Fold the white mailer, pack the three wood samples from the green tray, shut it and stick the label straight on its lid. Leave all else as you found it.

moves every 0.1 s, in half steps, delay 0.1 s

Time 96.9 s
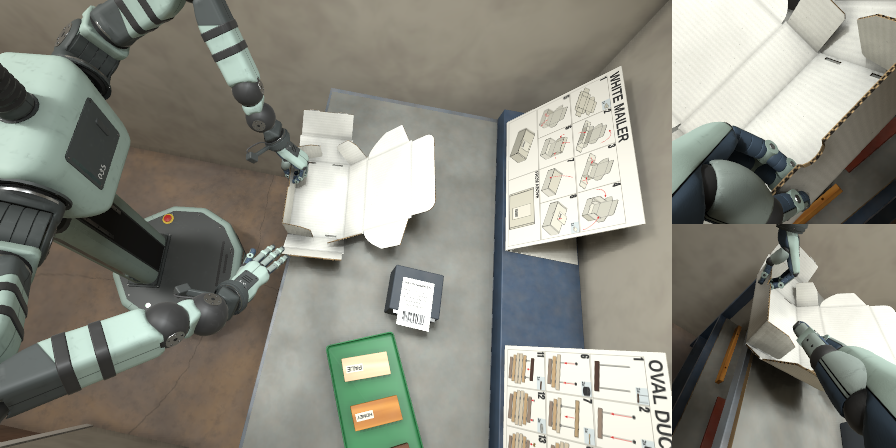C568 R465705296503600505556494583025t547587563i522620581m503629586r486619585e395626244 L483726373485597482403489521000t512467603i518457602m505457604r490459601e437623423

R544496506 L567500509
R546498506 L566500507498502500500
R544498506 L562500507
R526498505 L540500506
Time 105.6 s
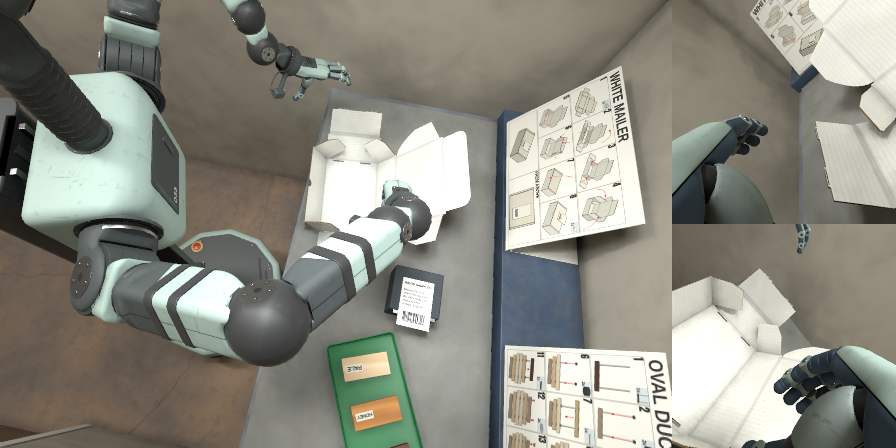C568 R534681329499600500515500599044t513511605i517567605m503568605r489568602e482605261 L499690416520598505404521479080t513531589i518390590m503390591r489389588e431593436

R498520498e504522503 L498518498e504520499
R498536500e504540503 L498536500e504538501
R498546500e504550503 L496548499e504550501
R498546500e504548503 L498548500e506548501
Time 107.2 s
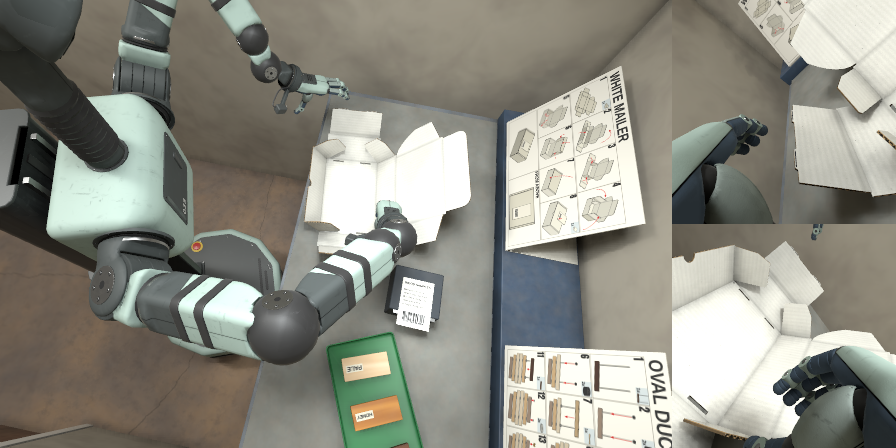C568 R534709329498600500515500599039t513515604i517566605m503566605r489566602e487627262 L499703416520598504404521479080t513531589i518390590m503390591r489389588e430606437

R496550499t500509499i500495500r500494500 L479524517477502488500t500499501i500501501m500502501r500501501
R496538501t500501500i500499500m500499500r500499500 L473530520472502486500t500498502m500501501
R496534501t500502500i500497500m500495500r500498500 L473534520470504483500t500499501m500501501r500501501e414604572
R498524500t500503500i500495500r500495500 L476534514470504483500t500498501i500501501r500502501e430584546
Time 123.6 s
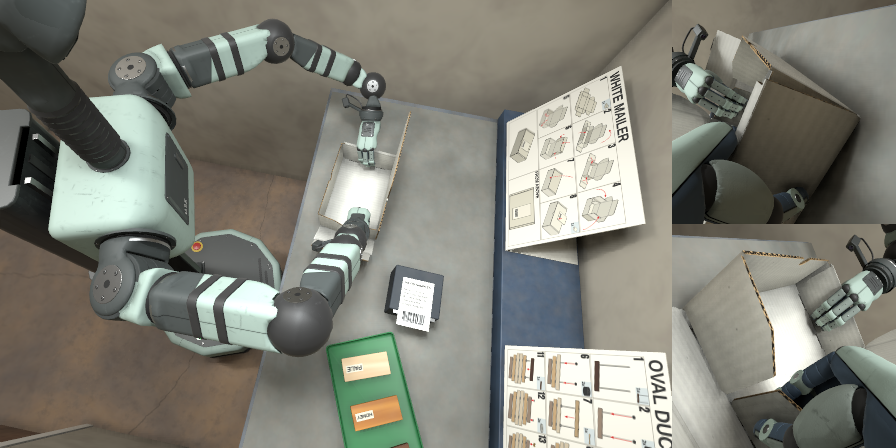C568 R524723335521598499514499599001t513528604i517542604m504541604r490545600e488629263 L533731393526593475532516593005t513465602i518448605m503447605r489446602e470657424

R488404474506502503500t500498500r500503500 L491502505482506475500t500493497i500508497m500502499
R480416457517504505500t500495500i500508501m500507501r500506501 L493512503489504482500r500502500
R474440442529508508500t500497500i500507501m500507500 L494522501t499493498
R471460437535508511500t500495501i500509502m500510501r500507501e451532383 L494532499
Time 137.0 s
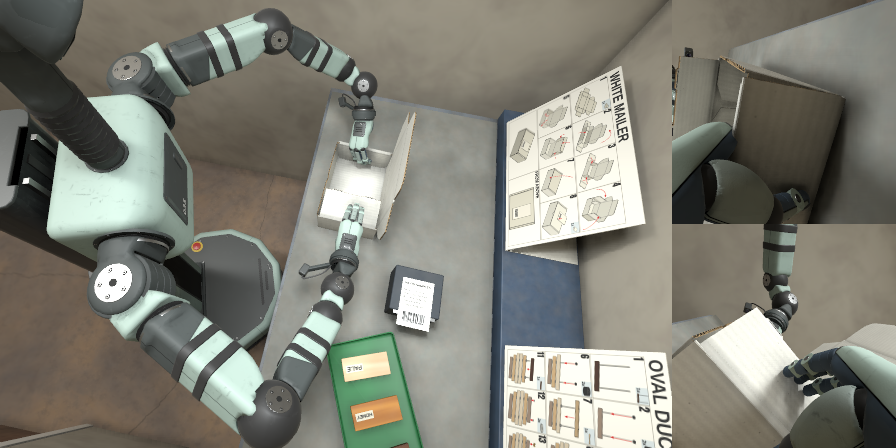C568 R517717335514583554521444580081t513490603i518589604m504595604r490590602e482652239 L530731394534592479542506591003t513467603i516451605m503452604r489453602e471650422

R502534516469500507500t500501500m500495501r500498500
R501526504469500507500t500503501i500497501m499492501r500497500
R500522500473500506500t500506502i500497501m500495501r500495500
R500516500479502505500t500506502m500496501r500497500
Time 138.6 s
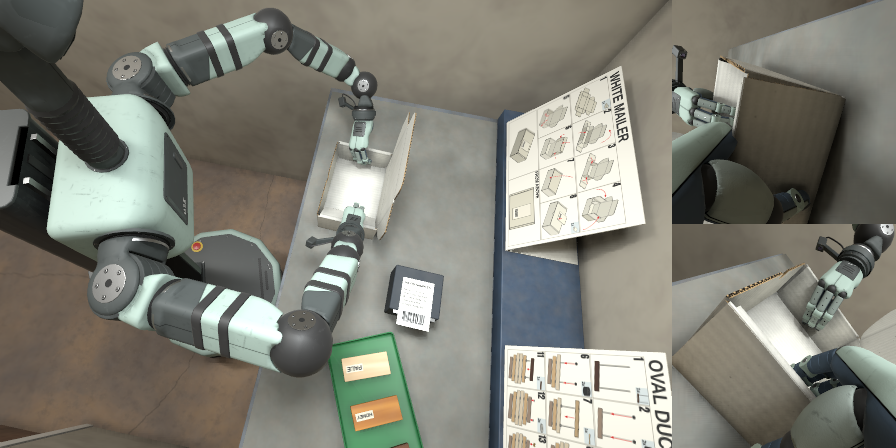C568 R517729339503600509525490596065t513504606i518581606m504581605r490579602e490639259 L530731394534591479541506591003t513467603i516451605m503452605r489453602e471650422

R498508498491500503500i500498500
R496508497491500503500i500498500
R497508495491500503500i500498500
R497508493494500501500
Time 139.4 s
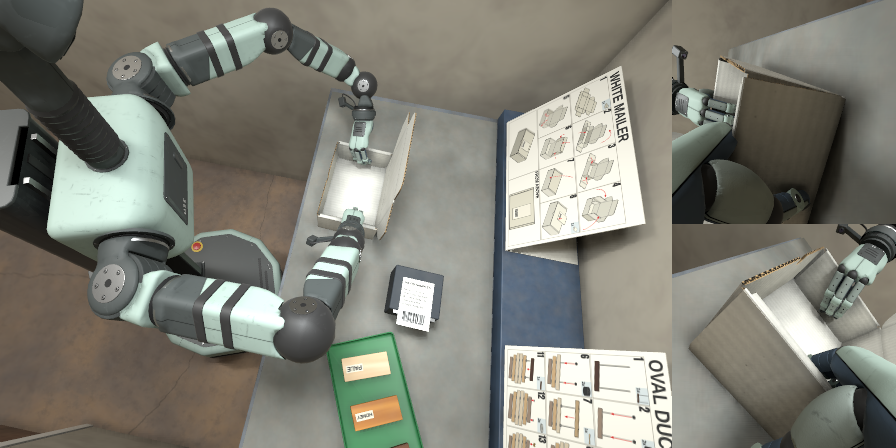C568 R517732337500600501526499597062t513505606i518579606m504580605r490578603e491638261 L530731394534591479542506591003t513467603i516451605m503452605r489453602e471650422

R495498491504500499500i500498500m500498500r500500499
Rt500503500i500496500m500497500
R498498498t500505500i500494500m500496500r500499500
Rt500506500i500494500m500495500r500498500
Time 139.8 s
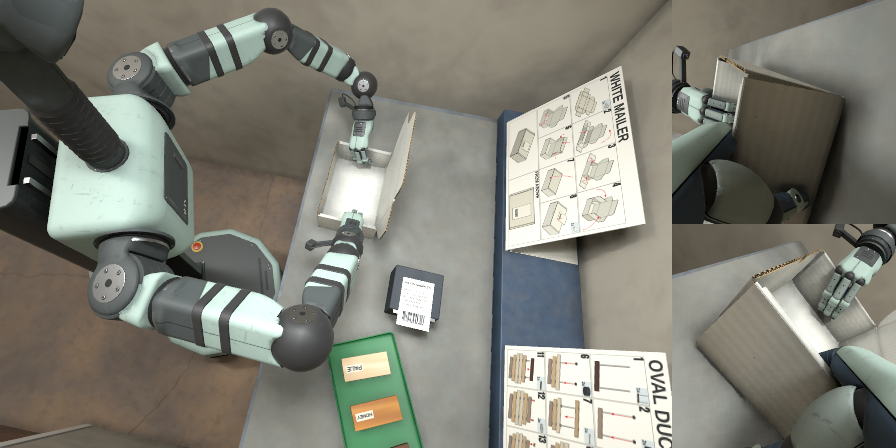C568 R516732335501600503526496597059t513507605i518578606m504579605r490578602e490638260 L530731394534591479542506591003t513467603i516451605m503452605r489453602e471650422

Rt500507499i500493500m500495500r500498500
Rt500507499i500491500m500493500r500498500
Rt500509499i500489500m500492500r500497500
Rt500509498i500488499m500491499 Lt502474486i501519491r500502499
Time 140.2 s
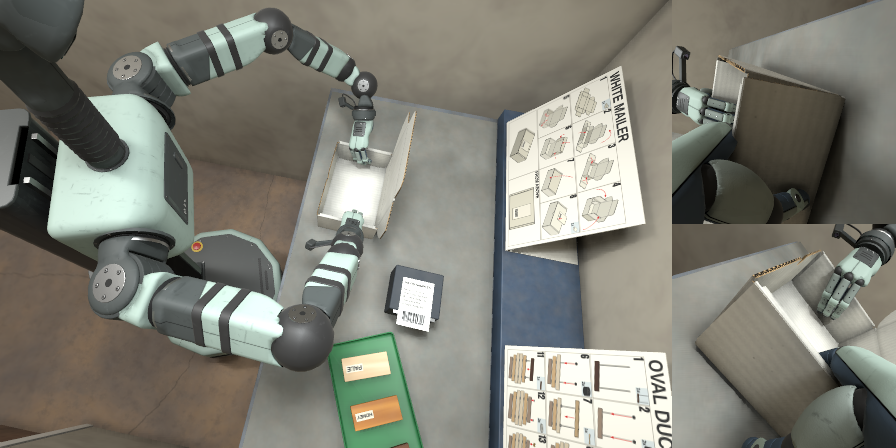C568 R516732336501600504525496597047t513515604i518575606m504575605r490576602e490638260 L530731394534591478542506591003t513467603i516450605m503452605r489453602e471650422

Rt500509498i499488499m500490499r500497500
Rt500509498i499486499m500490499r500497500
Rt500508498i499486499m500490499r500497500 Li500517492
Rt501508498i500485498m500489498r500497500
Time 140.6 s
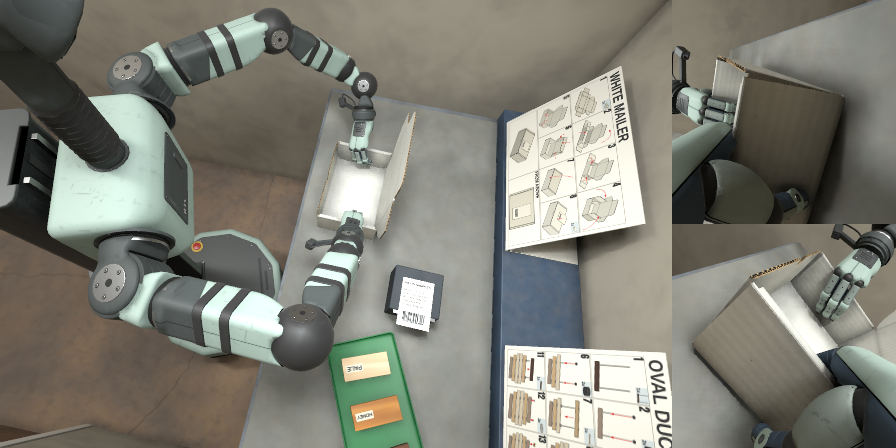C568 R516731336501600504525496597031t513526602i517569605m504570605r490572602e490638260 L530731393534591478542506591003t513467603i518450605m503452605r489452602e471650422

Rt501507498i500485498m500489498r500497500 Lt501474487i498516493m501511494
Rt501506498i500484497m500489498r500497500 Li495513495
Rt500506498m500489498r500497500
Rt500508497i499484497r500497500 Lt500475487i496516493
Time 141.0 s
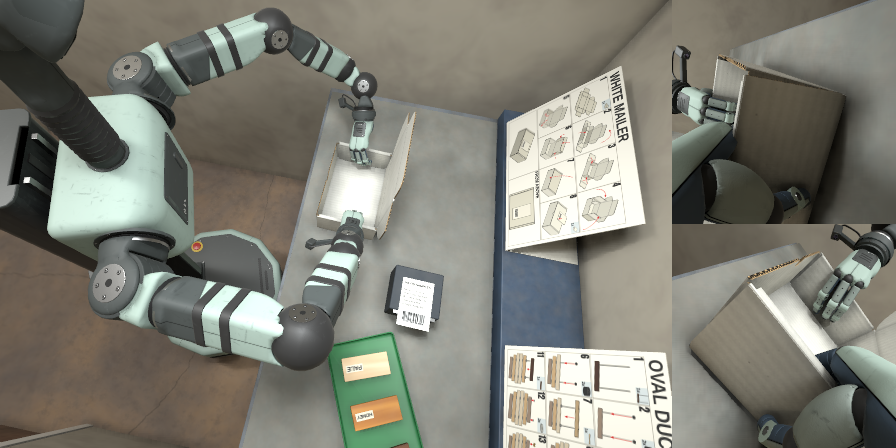C568 R516731336501600504525496597023t514531601i518566605m504567605r490569602e490638260 L530731393535591478542506591003t514466603i521449605m503451605r489452602e471650422

Rt501510497i499483497m500488498r500497500 Li497518492m501512494
Rt501511496i499484497m500489498r500497500
Rt501512496i500484497m500489498r500496500
Rt501513495i500484497m500490498 Li494516493
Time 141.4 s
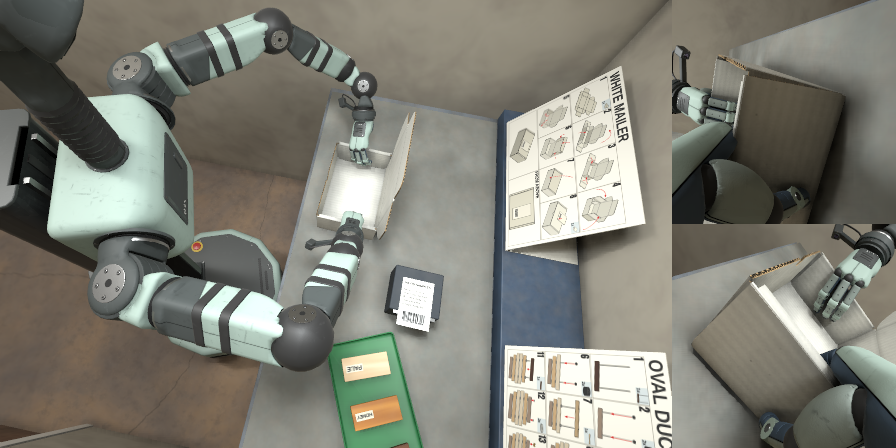C568 R516732336501600504525496597014t514534601i518561605m504561605r490565602e490638260 L530731393535591478541506591003t514466603i523449605m504451605r489452602e471650422

Rt502514494i499484496m500490498r500496500
Rt502516493i499484496m500491498r500496499
Rt502517492i499485496m500491498r500496499 Li499519491
Rt502518491i500486496m500492498r500496500
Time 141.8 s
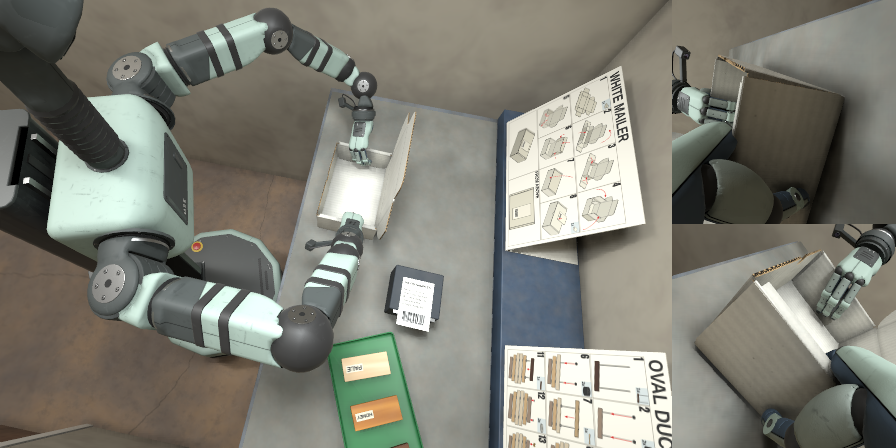C568 R516732335501600503526497597004t514537600i517554605m504555604r490560601e490638259 L530731393534591478542506591003t513466603i517449605m504451605r489452602e471650422

Rt503519490i500485495m500492498
Rt503520489i499484494m500491497r500497500 Li501520491
Rt503521488r500497499
Ri499483494m500490497r500497499
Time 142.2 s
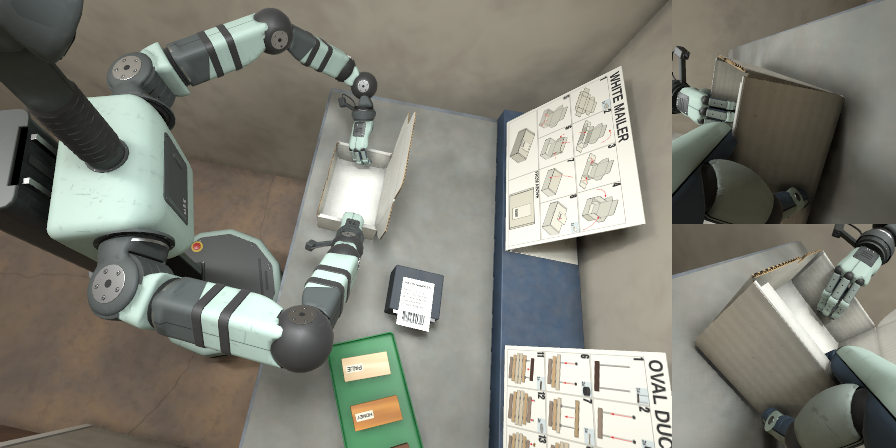C568 R516732335501600503526496597004t514537601i517553605m503554605r490556601e490638259 L530731393534592479542506591003t513466603i514450605m504451605r489452602e471650422

R498500498 Li502521490
hold
Li501520491
Li498518492m500512494
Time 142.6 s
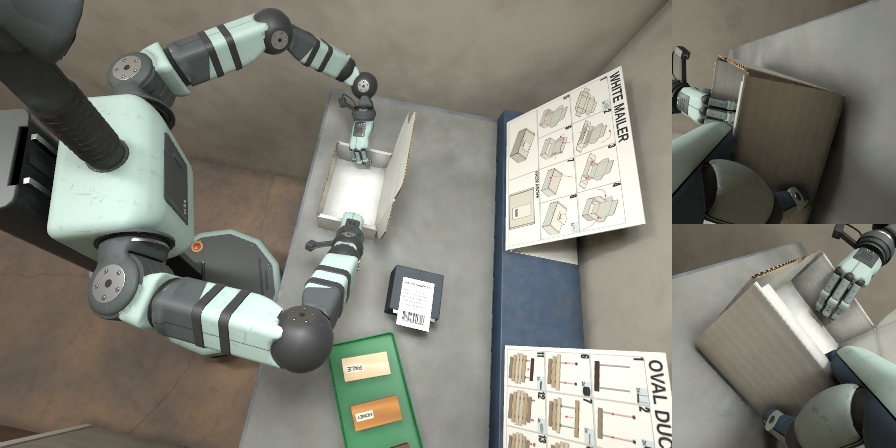C568 R516732335501600504525496597003t513537601i517553605m503554606r490555601e490638259 L530731393534591478541506591003t514466603i519450605m504451605r489452602e471650422

hold
hold
hold
R496500497502498486500t502515492i500486495m501492496r500499500e498508488 L497502504494496499500t499480491i499515494m502509496
R494500497504496472500t502512495i500489496m501493497r500500501 L497500504488492498500t499484493i499512495m502508496r501502500
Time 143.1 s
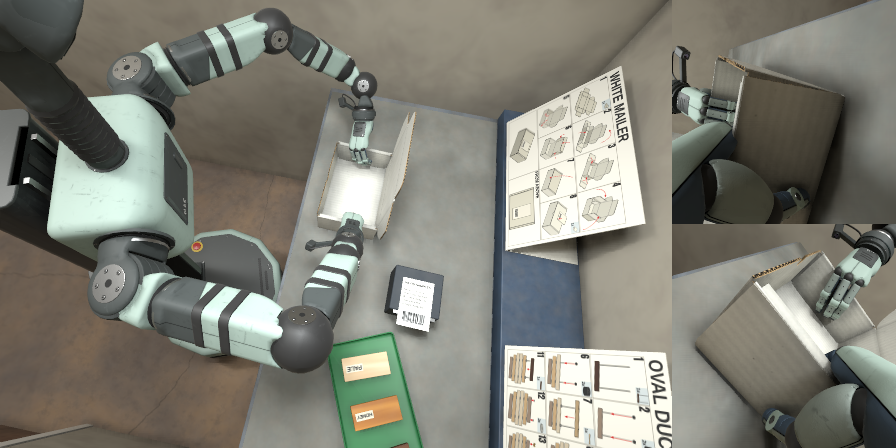C568 R516732335504600504525495597004t513537601i517553605m503554606r490555601e490639258 L530731393535591477541507591003t513466604i518450605m502451605r489452602e470650422

R492500497503496466500t501509496i500490497m501494498 L497498504486490500500t498487494i499511496r501501500
R492500499503496464500t501507497i499492497 L499496504486492500500t498488495i499509496m501508496
R494500499505496464500t500506498i499492498r500498500 L499494504484492498500t498490496i499509497r500503499
R494502499505496464500t500507497m500495498 L500496502484490498500i499507498m500507497r500503499
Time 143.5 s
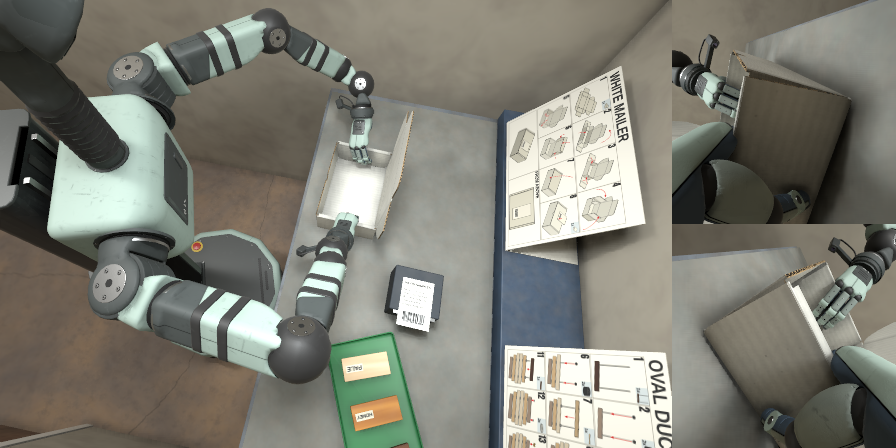C568 R516731335527596508519486597005t514536602i517553605m504553606r490555602e489641255 L530731393536588470536516592004t512468604i518450605m503451605r490450603e468653426

R494502497504494462500i500493498 L500504502t499490497
R492504497503494464500t498506497i500495498r500499500 L500514502t500490497i499506498
R493514495502496476500t497507498r500499500 L500520502t500491497m501507497
R493522495m500499499 L499524504t500493498i500504499m501505498r500504499
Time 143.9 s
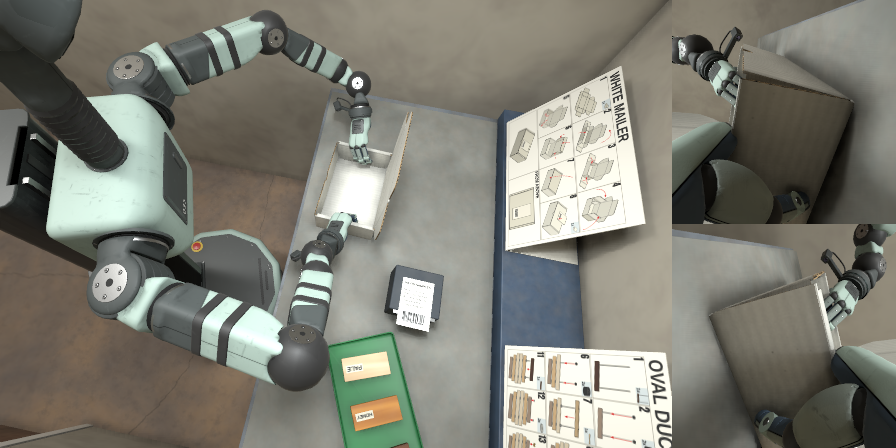C568 R517731336546588511515480597006t517532603i517551604m504550605r490553602e489645253 L530731393537587468533520592004t512468604i518450605m503450605r489449603e468656427

R492530497t496510497i500497500r500499500 L499524506t500498499i500502499m500502499r500502499
R490534497t498506497i500496499m500498499 L497522506t499500500i501500500m499500500r500500499
R491534495499494494500t500502499i500499500m500499500 Lt500501500i500499500m499500500
Rt501500500i500501500m500500501r500501500 Lt500501500m500500499r500499500
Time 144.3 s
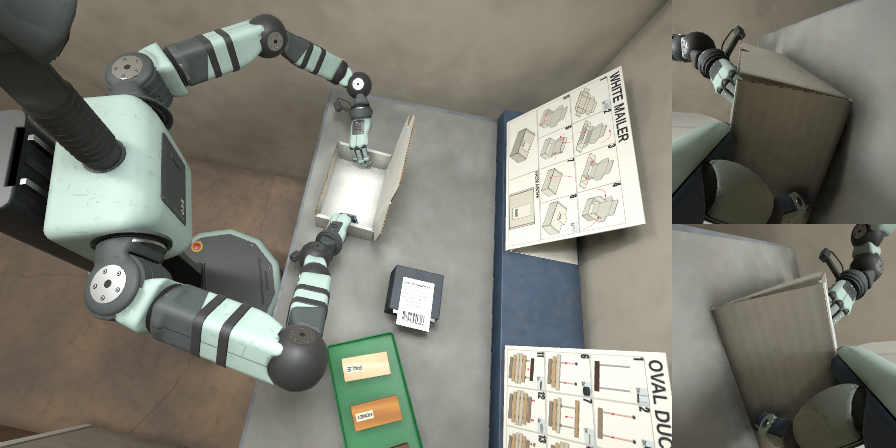C568 R517731336546588512516479596006t516531603i518550604m504550604r490552602e489646253 L530731393536588468533520592007t512469604i518449605m502449606r489448603e468658427

Rm500501500r500502500 Lt500501500i500499500m500499500
Rt500501500i500502500m500502500r500502500 Lt500503500i500497500m500497500r500497500
Rt500500499m500502500r500502500 Lt500504500i500496500m500496500r501496500
Ri500502499m500502500 Li500496499
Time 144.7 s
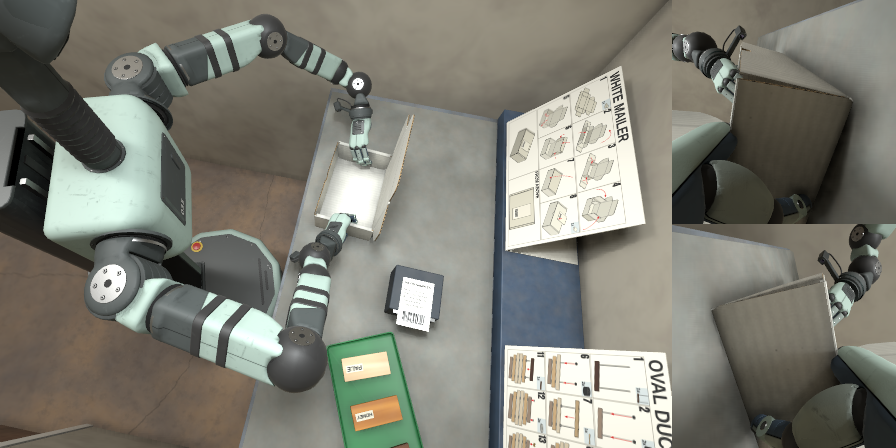C568 R516731336546588513515478596011t517529604i518553605m504552605r490555602e489646253 L530731393536588468533520592013t512472604i518446605m502446606r489445603e468658427

Lm500499500
Rt500501500i500501500m500501500 Li500498500
L497526504
R495532493 L499528504
R497536493 Li499500500
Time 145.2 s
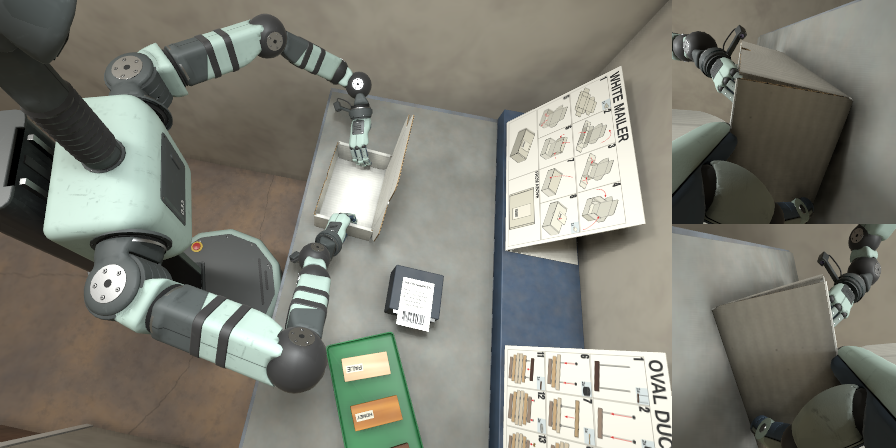C568 R516732336546588513514478596013t517528603i518555604m504553605r490555602e489647253 L530731393537588469532520593017t512473604i518443605m502445606r490443603e468658427

R497538493t500502500i500499500 Li499501500
R497538491
R497538491i500498500e502528498 Li500502500
Rt500503499e502528498
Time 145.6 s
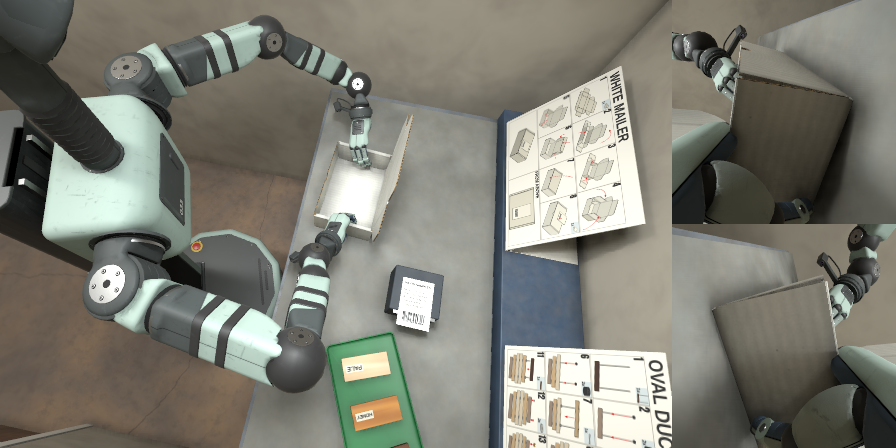C568 R516732336546588514514477596013t516528604i518554604m504553605r490555602e489647253 L530731393537588468533520592016t512473604i517443605m502445606r490443603e468658427

hold
hold
R497526491t500500499i499503500m500503500r500503500 L499518504t500505500i500497500m500497499r500497499
R497514491t499499499r500501500 L497508504t501504500m501499499r500499499
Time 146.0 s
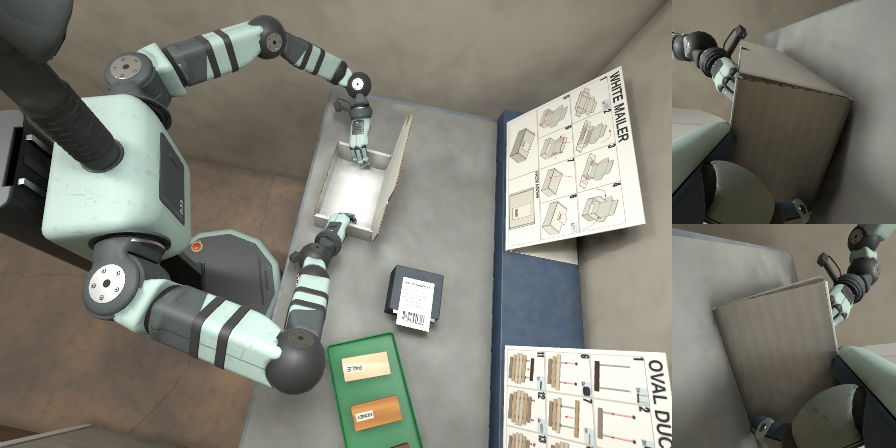C568 R516732336546588513514478596013t516528603i517554604m504554605r490556602e489647253 L530731393536588469532520593017t512474604i517444605m502444605r490442603e468658427

R497502491t498494500i499507500m500506500r500504500 L499498504t501507501i500494501m501496500r500497499
R497486493497498495500t497490501i500510501m500506501r500505500 L499484504t501506500i500492500m501495500r500496500
R499458496499502510500i501510501 L497448504t500505500e490458515
R500428498502506525500 L496412499t500503500i500496500m500498500
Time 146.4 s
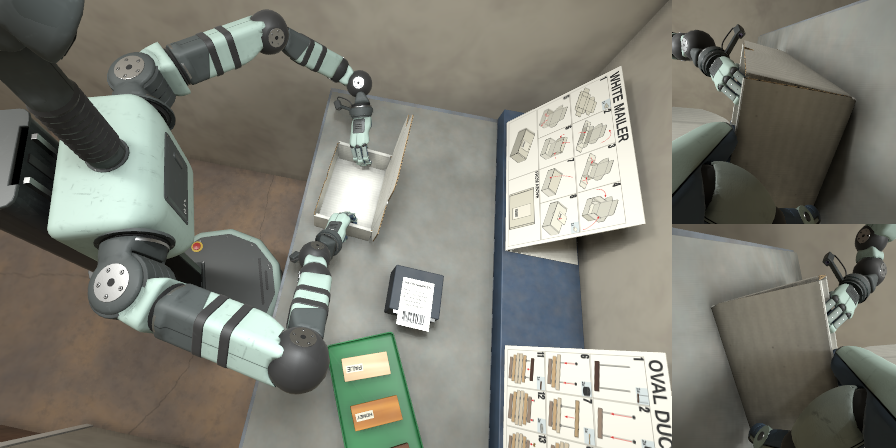C568 R516728336543590511515481597030t514520604i517565605m504560605r490561602e488642252 L530728394537588469532520593031t513482604i518436605m504439605r490438602e467652428

R500414498503508535500t499498501i501500500 L492394501i501500500
R497416495501508536500i500496500 L490400511i500503500
R485422481499508530500i500495500e469446479 L486420536498496502500i500504500
R469430463499508520500t499498500i500499500m500503500r500502500 L481442560497490504500t500499500i500501500m500501500r500501500
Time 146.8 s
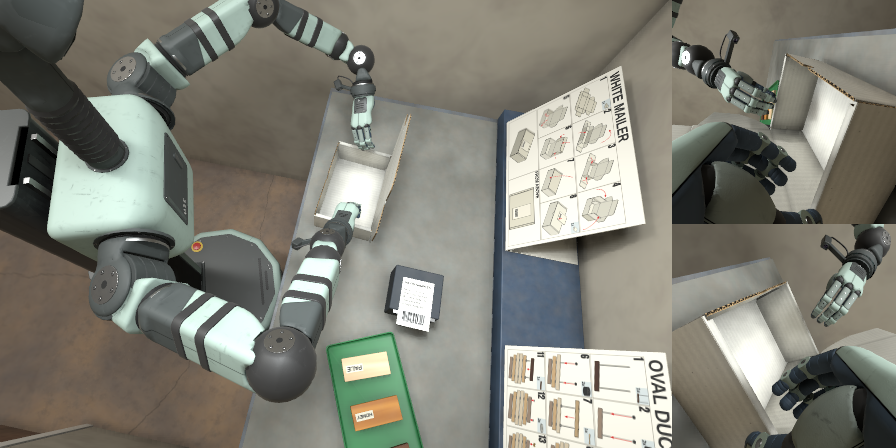C568 R515711334522597510525485596032t513517605i518563605m504561605r490562602e482627249 L529708397538587468531520593032t512483604i518437605m503438605r490438603e462638432

R458446443500514512500t499496500i500502500m500504500r500504500 L477462557495480507500m500500501
R458464429501524504500t500499500i500501500m500501500r500501500 L476472537493472509500t501494499i500502500m500501500r500502500
R470482429504534503500t500497500i500503500m500503500r500503500 L479480521492468513500t500499500i500501500
R486494435504538503500t500499500i500501500m500501500r500501500 L482484513492468513500t500498500i500501500m500502500
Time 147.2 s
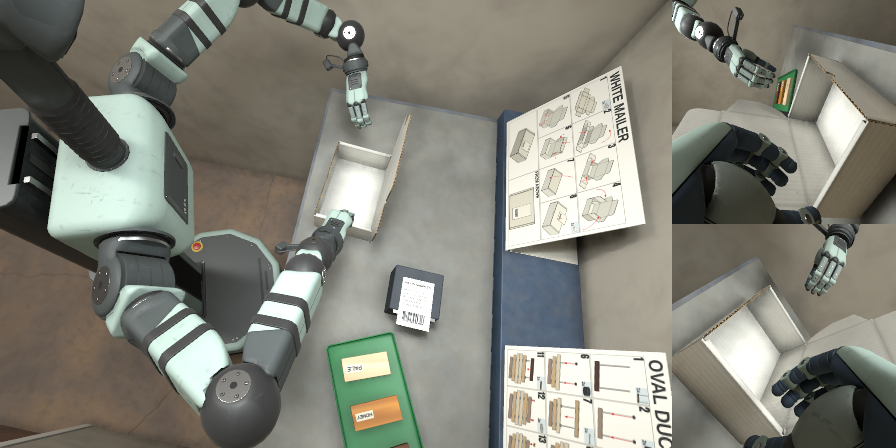C568 R507703321518598508540485590037t513515605i518564605m504564606r490565602e471623236 L525701406537588471513526596028t513480604i518438605m503439605r490439603e454632438

R499502441504538503500t500495500i500504500m500504500r500504500 L484488514492468513500t500492498i500505499m500504499
R502506444502540502500t500499500i500501500m500501500r500501500 L484490514492466513500t500500501i500503500m500502500r500501500
R502506444502540502500t500496500i500503500m500503500r500503500 L482488511492466513500t500498500
R503504442502540502500t500499500i500501500m500501500r500501500 L481488507494468513500t500503501r500502500
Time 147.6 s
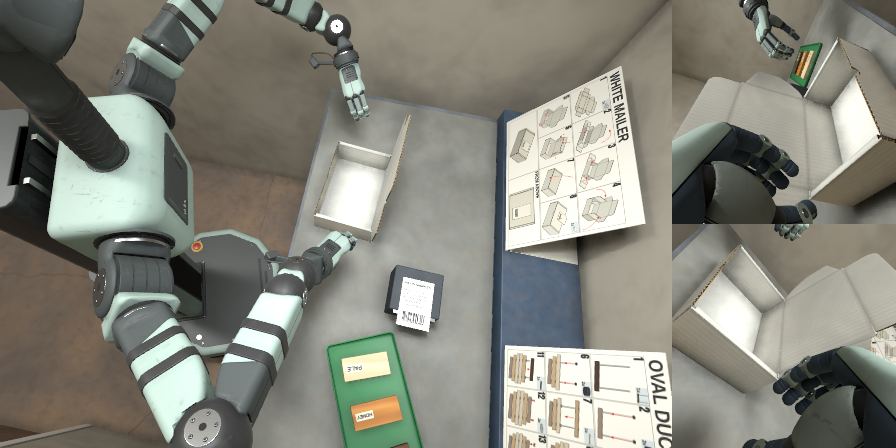C568 R507703309518598506564484575043t512512605i518567605m504567606r490567602e464625229 L522699409535590475487531594023t513478604i518441605m503442605r490440603e447625440

R507504438504540503500t500496500i500504500m500504500r500504500 L481488507494468513500i500501500
R510504437504540503500t500499500i500501500m500501500r500501500e476514474 L483490506492466513500t500501500m500501500
R512504435501540504500t500496500i500504500m500504500r500504500e477514476 L485490506492466513500i500501500e466482511
R514504433501540504500t500493500i500506500m500506500r500506500e479510481 L485490508492468513500t500499500i500501500m500501500r500501500
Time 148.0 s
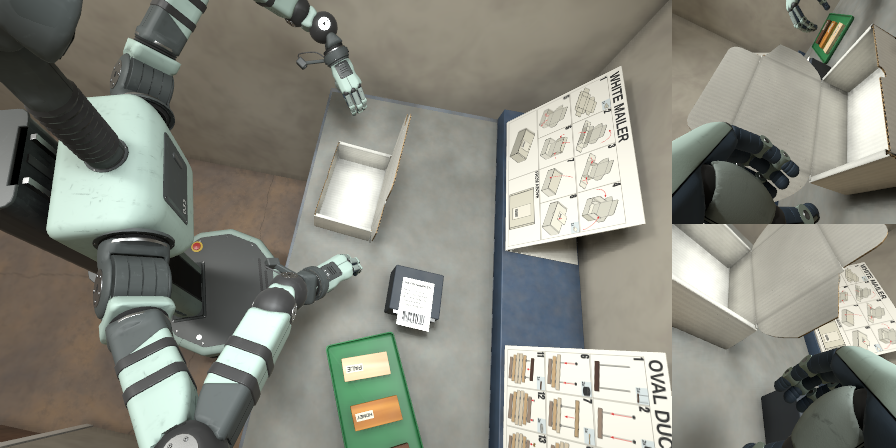C568 R509704296516599503583485553048t512509605i518570605m504570606r490570602e458628223 L518697411532592478462534586023t513479604i518442605m503442605r490442602e440620442

R516504434502540502500t500490500i500509500m500509500r500509500 L482490509492468511500t500497500i500501500
R516504434502540502500 L483490507492468511500t500492498i500504499m500502499r500502500
R514504431502540502500 L483488507492466513500t500499500i500501500m500501500
R514504431504540503500 L485488508494466513500t500496499i500503500m500502500
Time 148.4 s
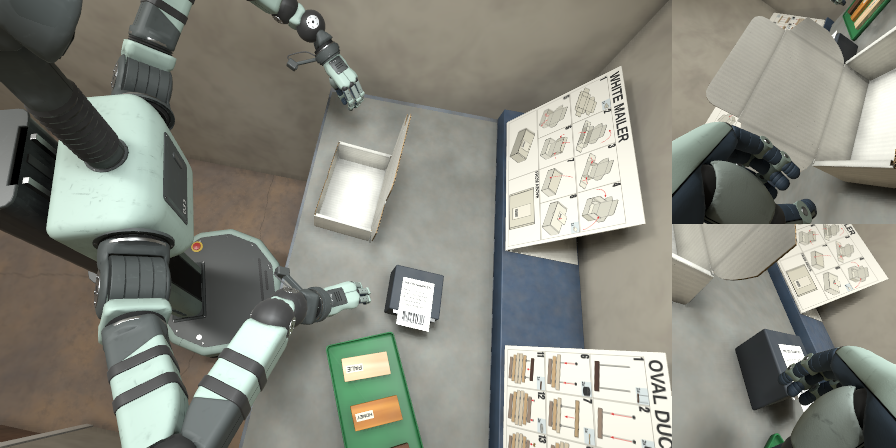C568 R513705282515599500595486527066t512500605i518579606m504578606r490579602e454629220 L515695413529594480440534572016t513474603i518445605m504444605r490444602e433616443

R516504432504540503500 L485490508494466513500t500503501i500499501m500500501
R516504432502540502500 L485490506492470511500t500499500i500501500m500501500
R516504432502540502500 L489494504495480507500t500503501i500499500
R516504432502540502500
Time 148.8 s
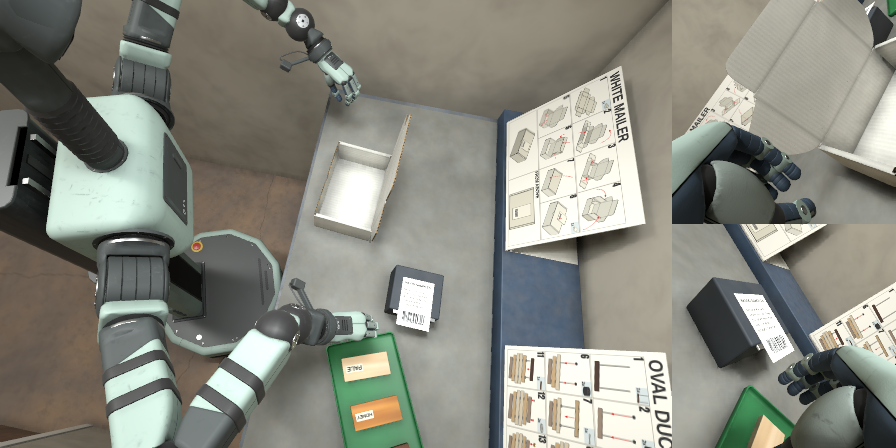C568 R516706268513599499599487498067t512499605i518579605m504579606r490579602e452629218 L513693414525595482424531557017t513475604i518445605m504445605r490444602e428612443

R516504434502540502500
R516502434502540502500e507496505
R514502431502540502500e506500503 Li500501500
R514504431504540503500e507496505
